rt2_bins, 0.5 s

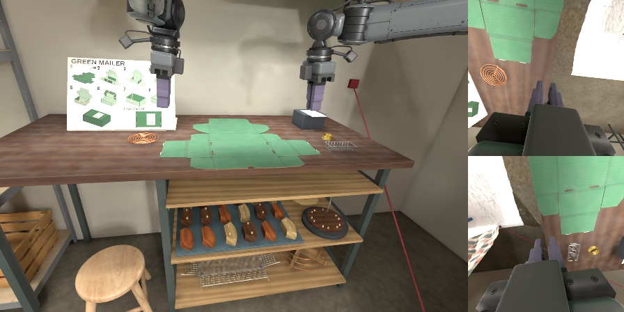R 180 -137 196, 0 -10 -99, 100 5 0, 14. L 180 295 197, 0 10 -99, -100 5 0, 14. Base. Camera -444 217 336, 89 -17 -43, -16 -98 6

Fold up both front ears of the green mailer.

0 128 128 128 128 128 128 216 128 128 128 128 128 128 217 148 95 128
